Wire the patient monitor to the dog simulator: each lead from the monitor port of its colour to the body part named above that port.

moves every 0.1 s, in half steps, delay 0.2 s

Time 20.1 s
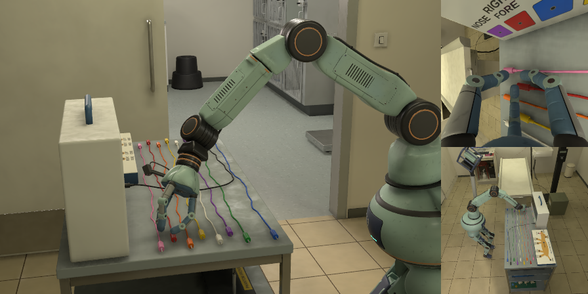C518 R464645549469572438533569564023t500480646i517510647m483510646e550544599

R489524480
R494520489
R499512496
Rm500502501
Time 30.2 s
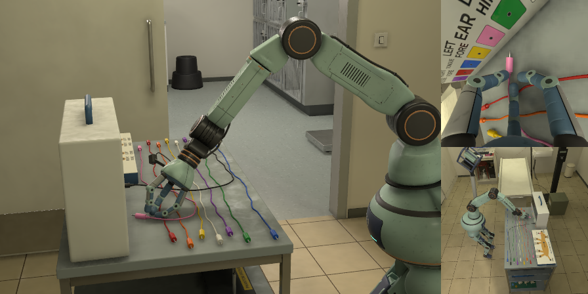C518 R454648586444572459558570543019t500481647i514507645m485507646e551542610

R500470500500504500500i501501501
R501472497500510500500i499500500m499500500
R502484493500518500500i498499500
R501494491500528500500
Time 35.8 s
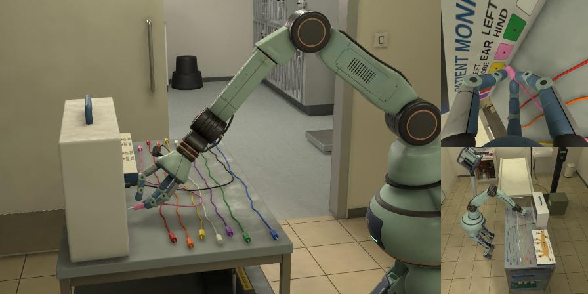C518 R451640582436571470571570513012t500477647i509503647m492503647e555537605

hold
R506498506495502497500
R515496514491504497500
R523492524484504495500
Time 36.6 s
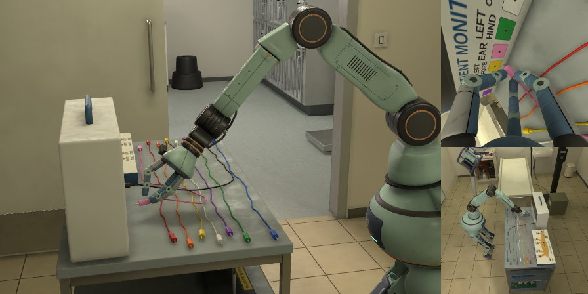C518 R455638588438569463574568501011t500477647i509502649m493502648e556536610

R473510496
R486506496
hold
R500500500
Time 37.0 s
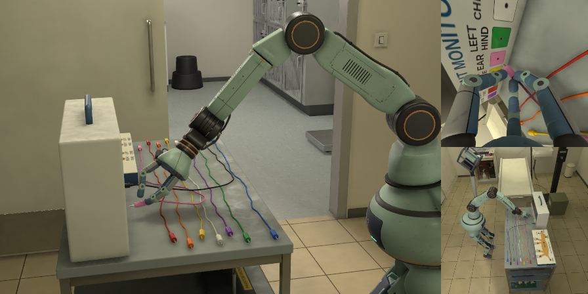C518 R450641587439567459575566495011t500477647i509502649m493502648e552540611

hold
hold
R497500499496504501500
R496498499495508504500
R496498499494508506500
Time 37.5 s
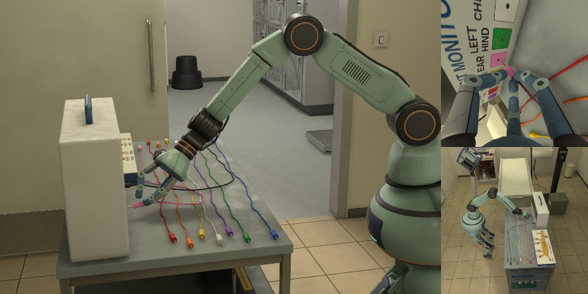C518 R450641587438567459575566495011t500477647i509502649m493502648e552540611

R496498499494508506500
R496500499493508504500
R496500499495506504500
R493500498497504503500
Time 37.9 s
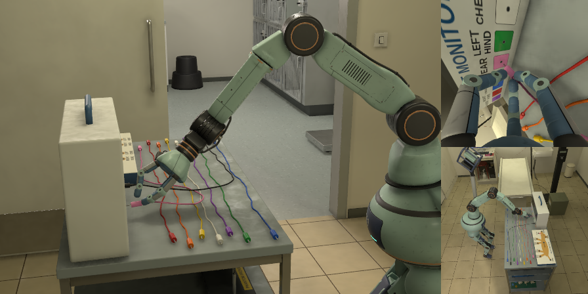C518 R449640587433563460572568487011t500477647i509502649m493502648e552540611

R491500497
R489498497
R487498498
R487498498
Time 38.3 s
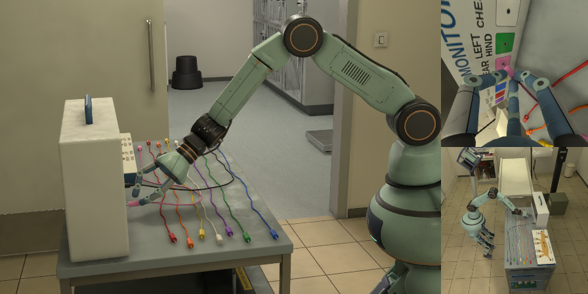C518 R447640587431561460570569484011t500477647i509502649m493502648e551541610

R484498497
R484500497
R484500497
R480498496
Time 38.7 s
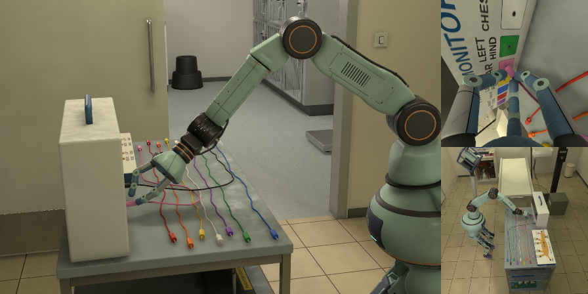C518 R445640586431561460571569484011t500477647i509503649m493503648e550542610

R478498497i487495494m512495494
R484498497
Ri488495494m512494494
R489498497i488494494
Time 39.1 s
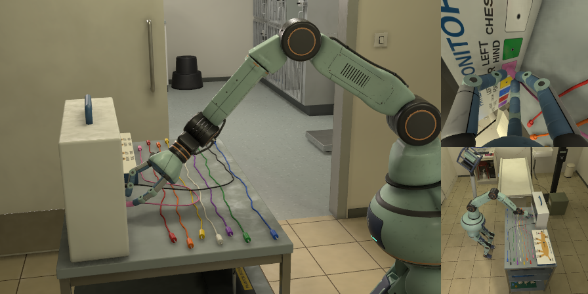C518 R443639586432561460571569484013t500477647i509506649m493506649e550543610

R489498499i488493494m512493493
R497502499
R506506500
R506504500
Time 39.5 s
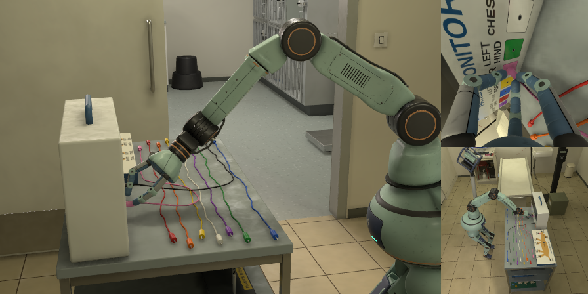C518 R443639586432561460571569484013t500477647i509506649m493506649e550543610

Rm512496494
Ri490499496m511498495
hold
R500502500
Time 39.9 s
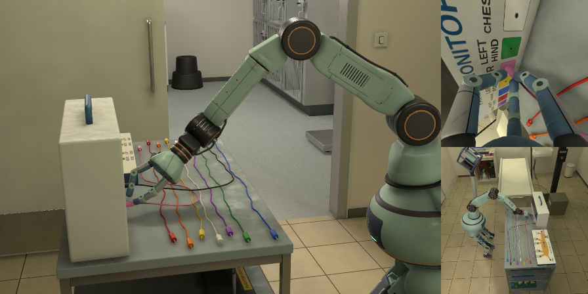C518 R444640586431561460570569484009t500477647i508502649m494502648e550543610

hold
Ri491500497m509499496
hold
R502500499t500504500i504506498m495505499
R512494504500498500500i512511497m486510498
R523486511501494502500t500503500i514512496m484511497
R528482514503486503500i511508499m489507500
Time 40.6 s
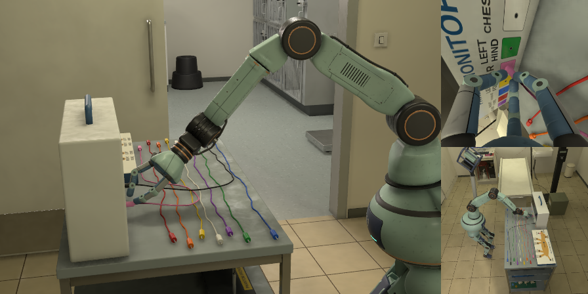C518 R445639587431561460570569484011t500480647i509505646m492505646e551542610

R527482510506474506500i503502501m497502501
R525486506508468506500i499499502m501499502
R526486502508466506500i498498501m502498501
R525488494506466506500
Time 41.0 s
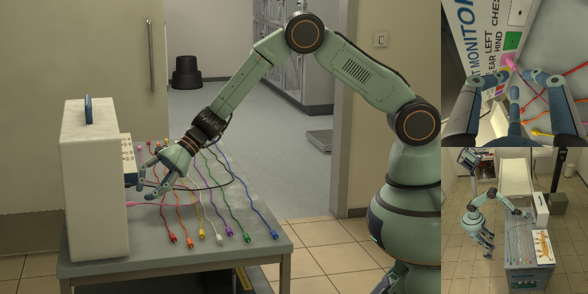C518 R451636589437560451569572499026t500480647i519512646m481511646e554539614

R523490488506466506500i499499500m501499500
R521494480508466506500
R515498476509466508500
R513498475507466508500
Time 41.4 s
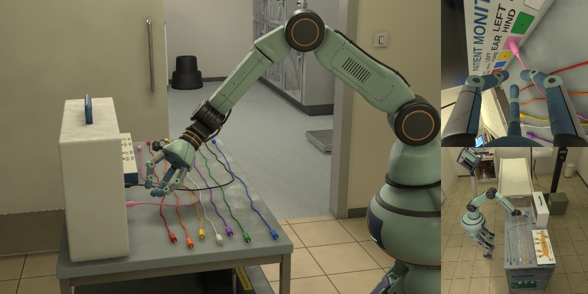C518 R457634586448561440563575521024t500480647i517510646m483510647e554538616

R513498475506468506500
R513498477506466506500
R513500475506466506500
R513500475508466506500
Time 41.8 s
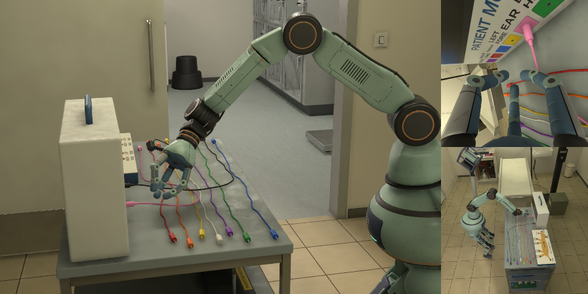C518 R460633580461562432551576540023t500480647i517510646m483510647e552541616

R513498475509468508500
R515498474507466508500
R513498475506466506500
R513502475508466506500
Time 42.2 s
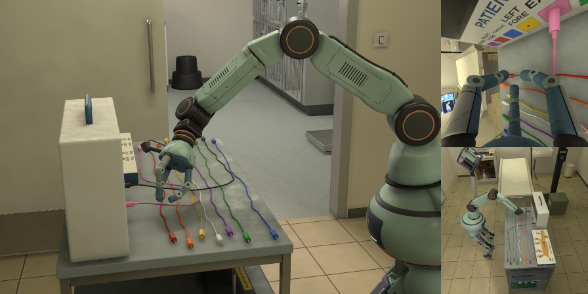C518 R464633575475565428535576556023t500480647i517510646m483510647e550543614

R512506473508466506500
R512510473506466506500
R510516478507466508500
R506524481507468508500
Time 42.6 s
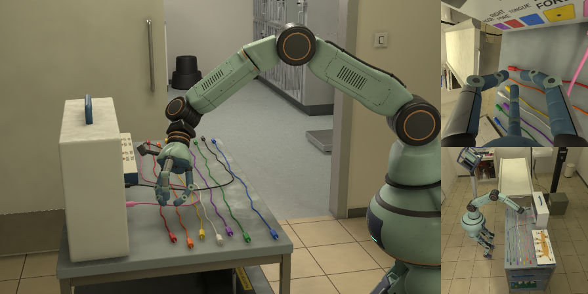C518 R467634569491568427515573567023t500480647i517510646m483510647e547548611

R503526484506472506500
R501528489505482503500
R500528494503492501500
R501518496
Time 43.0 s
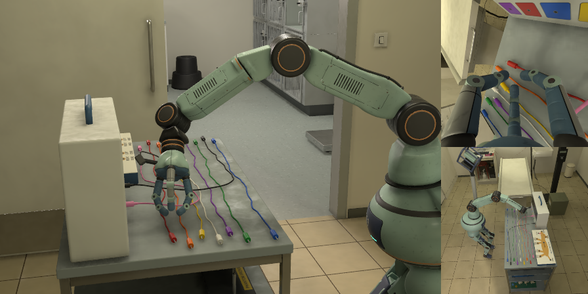C518 R468641565503572431497570572023t500480647i517510646m483510647e543555609

hold
R500500500
hold
hold
R499504490500494500500
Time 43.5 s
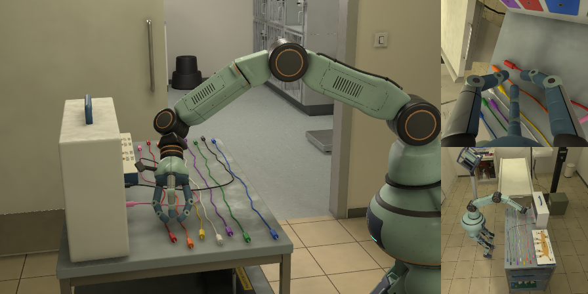C518 R468642565503572431497570572023t500480647i517510646m483510647e542556609

R498508480500490500500
R495514472500486500500
R496516468500484500500
R497520472500488500500
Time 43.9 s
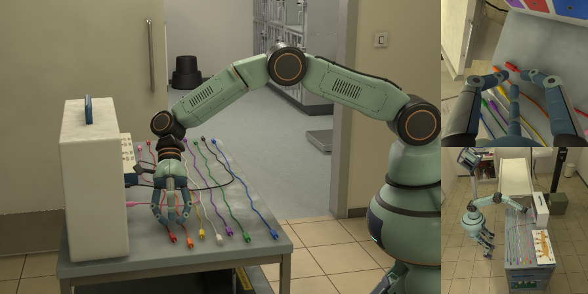C518 R468644561507572431492569572023t500480647i517510646m483510647e540560607

R498520480500492500500
R500518487
R501516491
R501510496
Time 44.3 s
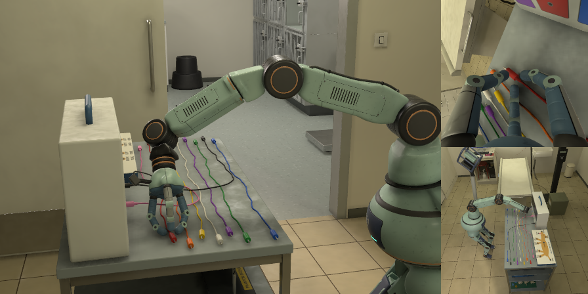C518 R467648557512572432487569571023t500480647i517509646m483509647e538567604

hold
Rm499503501
Ri502504502m499504501
Ri490496500m511496500
Ri484493495m517493494
Ri485494495m516494494
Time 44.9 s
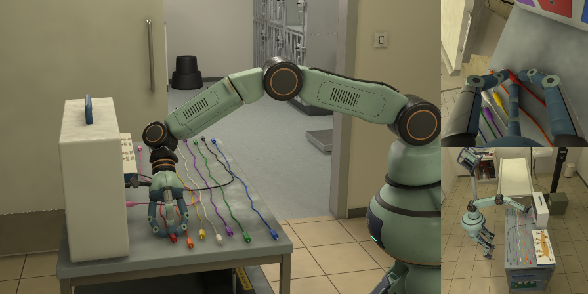C518 R467649556512572432487569571020t500480647i516507645m484507646e538567604

Ri491499497m509498496
Ri492501498m508500497
hold
hold
